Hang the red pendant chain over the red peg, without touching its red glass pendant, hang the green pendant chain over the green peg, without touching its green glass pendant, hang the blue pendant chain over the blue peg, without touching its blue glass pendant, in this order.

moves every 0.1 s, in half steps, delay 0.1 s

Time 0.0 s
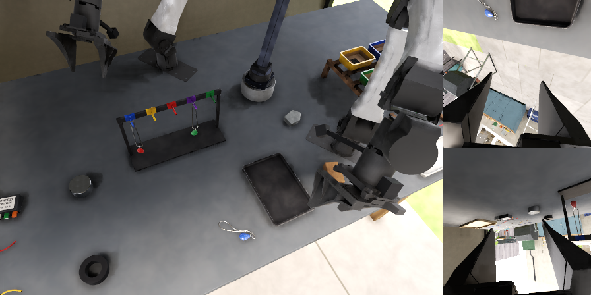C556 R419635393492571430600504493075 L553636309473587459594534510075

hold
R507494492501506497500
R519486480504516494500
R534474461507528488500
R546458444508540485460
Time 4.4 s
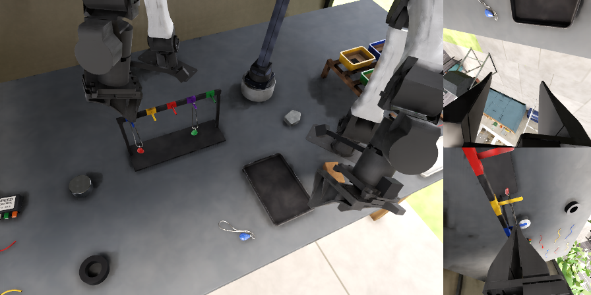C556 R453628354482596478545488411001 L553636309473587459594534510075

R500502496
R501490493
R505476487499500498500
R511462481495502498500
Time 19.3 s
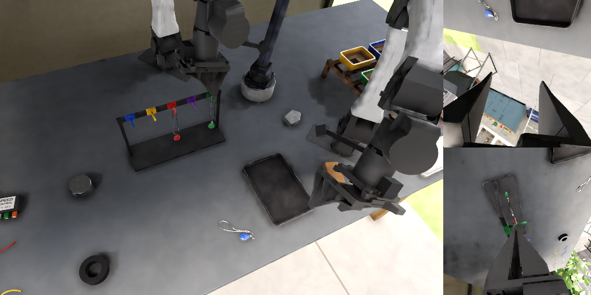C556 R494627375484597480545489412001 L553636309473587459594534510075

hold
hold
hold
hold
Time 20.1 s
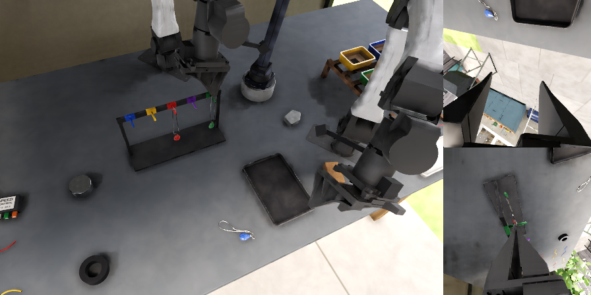C556 R494627375484597480545489412001 L553636309473587459594534510075

hold
hold
hold
hold
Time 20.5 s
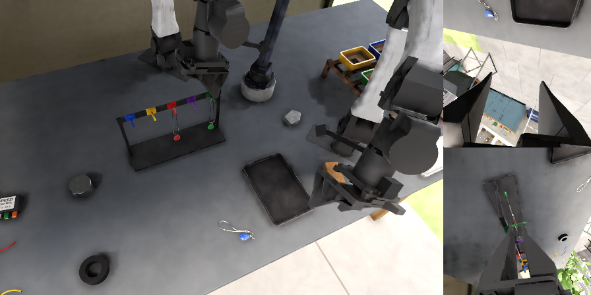C556 R494627375484597479545489412013 L553636309473587459594534510075

hold
R499500498
R497490499
R489474505
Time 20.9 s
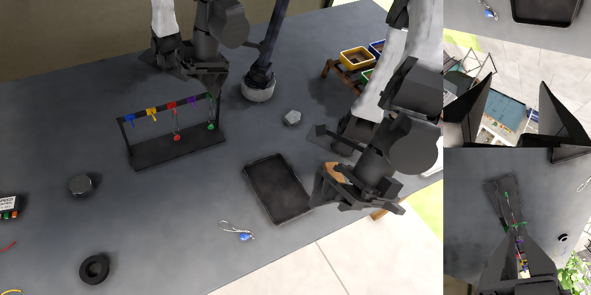C556 R494627375484597480545489411013 L553636309473587459594534510075

R478462511501496502500
R455460517498492501500
R434460528497486499500
R415466541497480499500
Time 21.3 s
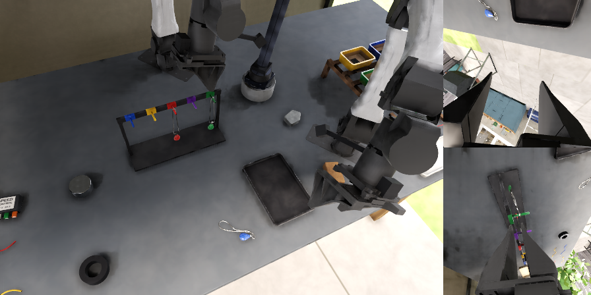C556 R488621377484597480548490413013 L553636309473587459594534510075

R406480553500472500500 L497500499
R401490557503470501500 L479504502500504496500
R401494553502470499500 L455510500502508490500
R402496550500470500500 L421514498501516484500
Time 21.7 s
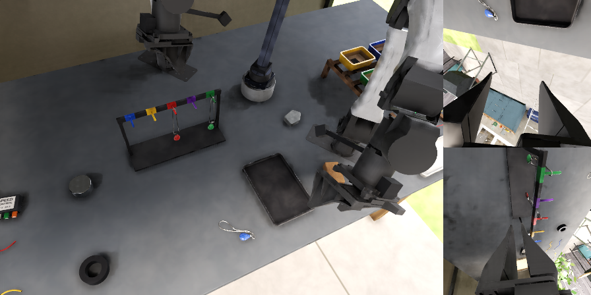C556 R470617385487597477563490423013 L551637310474588460594532508075

R401496553500468500500 L395514495501520479460
R402494554499468498500 L383518497500522478460
R407494552499470498500 L383520497500520478460
R425496548500476500500 L384520499502520477475
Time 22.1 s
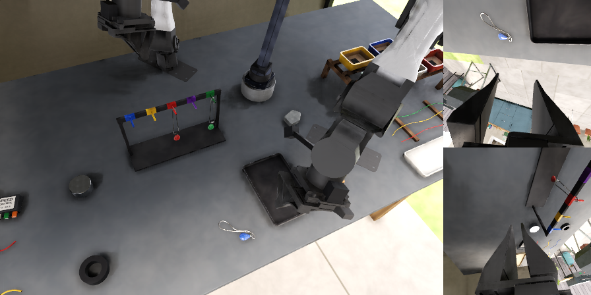C556 R450616394492596475577490437013 L532640309481592465598518495034

R445498538502480499500 L381522498502520477500
R470498526 L392534502503518479500
R488498512501494497500 L417546507502514481500
L444550507502510486500
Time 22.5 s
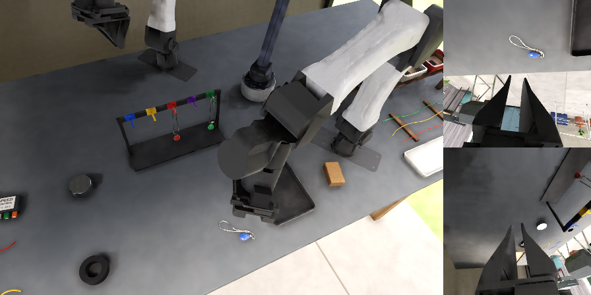C556 R440616400495597475583490445013 L511645309490594468598505482020

L468544502
R503498501 L481528498499502498500
hold
hold
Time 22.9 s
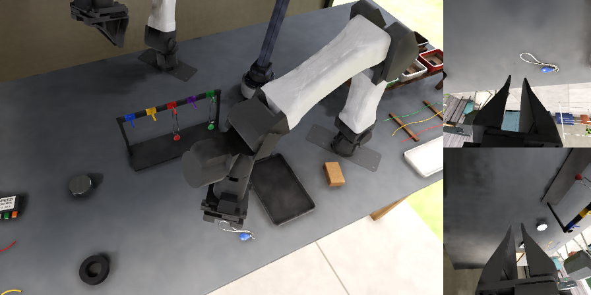C556 R440616400495597475583490446013 L506651309493595470598500479020

L496506500
L496508500499500498500
L497520499502502495500
L498534496505504491500
L498546496507506488500
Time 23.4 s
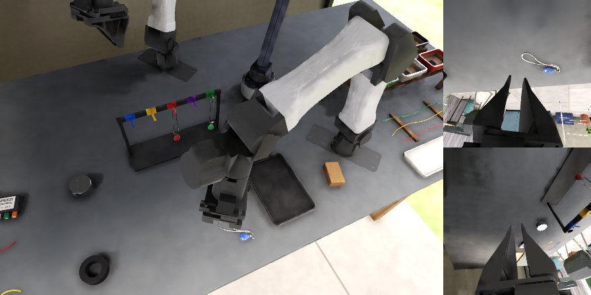C556 R440616400495597475583490446013 L506653309495595471598499478020

L496552497508506489500
L498552496506506490500
L499548498505506493500
L497540499
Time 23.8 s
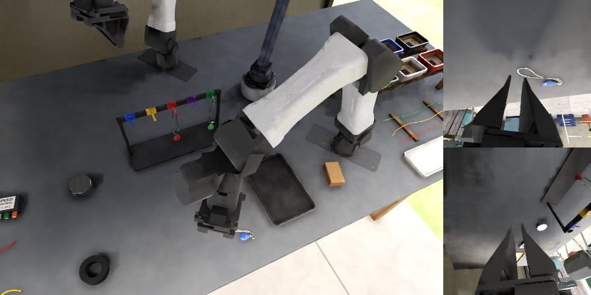C556 R440616400495597475583490446013 L506662309501597475596492475020

L497530499
L501522497
hold
hold
L500526500502500499490
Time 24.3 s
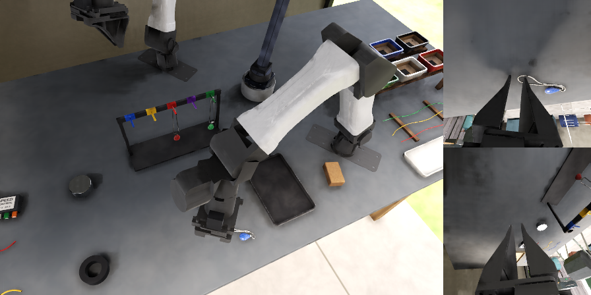C556 R440616400495597475583490446013 L506664309501597476596492474020

L500528500502500499486
L506528499
L506528499
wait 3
L506518499
L508504498
L512482497502502499500
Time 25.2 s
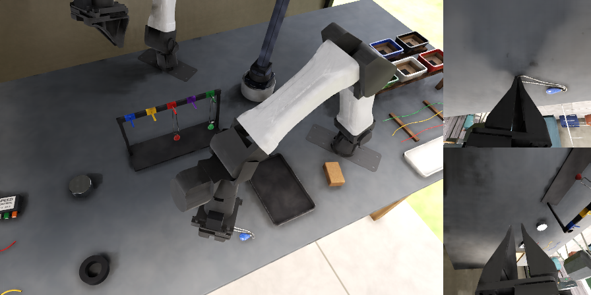C556 R440616400495597475583490446013 L505664309500597475596493474002

L518460496502504499500
L514444493499506503500
L505440491495508509500
L498454492495506509500
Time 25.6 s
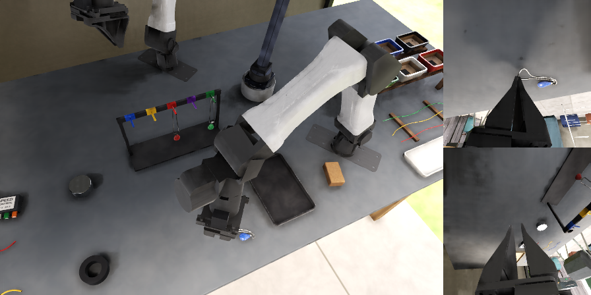C556 R440616400495597475583490446013 L509659309501597477595492470002

hold
hold
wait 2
L505478496499504503500
L508468494498506505500
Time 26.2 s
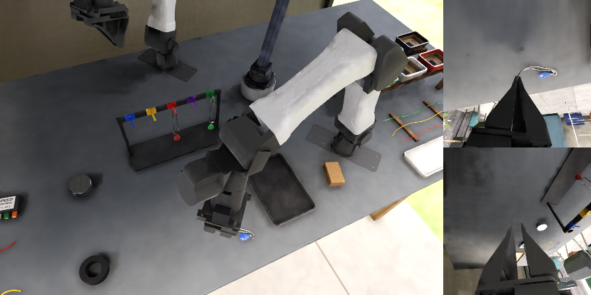C556 R440616400495597475583490446013 L509656308499597476595493469002

L514454491497510508500
L522444489496516511500
L529432490497522512500
L532424493497526512500
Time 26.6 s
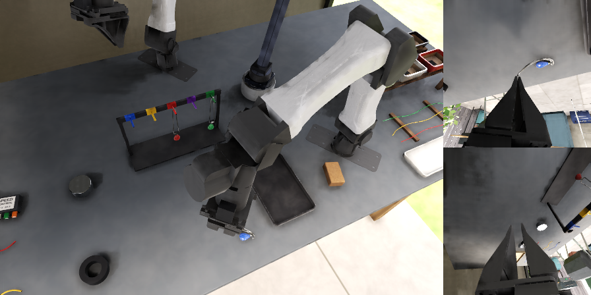C556 R440616400495597475583490446013 L511649306492596474592497461002

L529422495495530513500
L523424498494534516500
L506430504494534516500
L488436512494532516500
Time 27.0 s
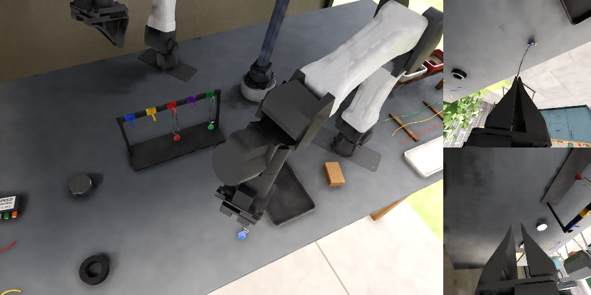C556 R440616400495597475583490446013 L515635306477594474582504443002

L465444524494528516500
L445450533494526514500
L424458546495524513500
L414466551496522511500
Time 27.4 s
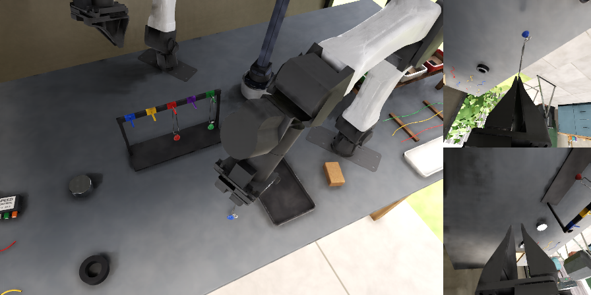C556 R440616400495597475583490446013 L508627310465591476570509429002

L408478558497520508500
L407484561499518507500
L414484560499518507500
L414480557497518508500
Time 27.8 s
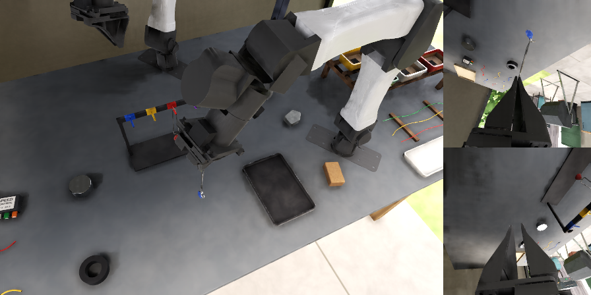C556 R440616400495597475583490446013 L491621321456587480559512420002

L414480555497518508500
L412484552497516508500
L415488550496516506500
L422492549498514505500
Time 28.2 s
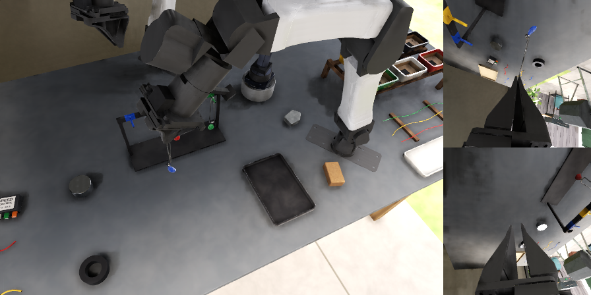C556 R440616400495597475583490446013 L474617331448584484548513413002

L432494548498512505500
L447494546497508504500
L461496539499506503500
L470500530
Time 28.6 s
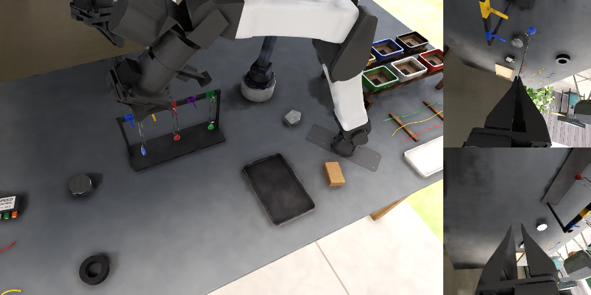C556 R440616400495597475583490446013 L462615339445583487541513410002

L484502521
L487504515498500501500
hold
L496516506
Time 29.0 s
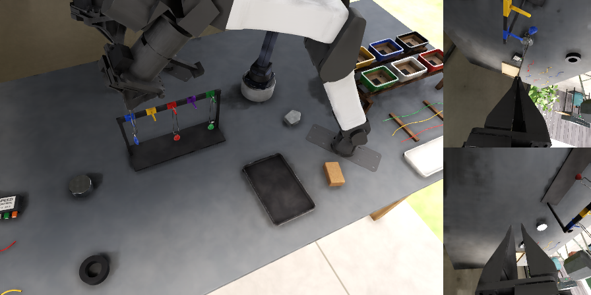C556 R440616400495597475583490446013 L459614343443581487539514409002

hold
hold
hold
hold
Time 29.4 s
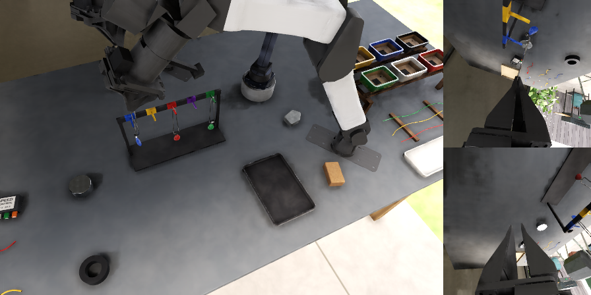C556 R440616400495597475583490446013 L459614343443581488539514409002

hold
hold
hold
hold
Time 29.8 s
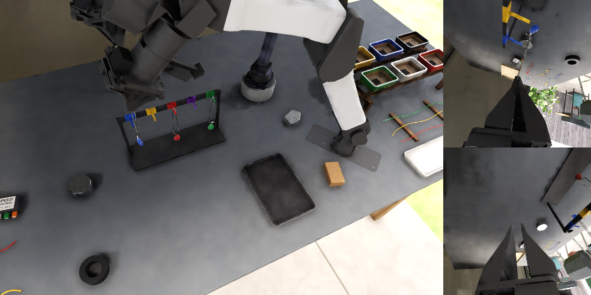C556 R440616400495597475583490446013 L459614343443581488539514409002

hold
hold
hold
hold
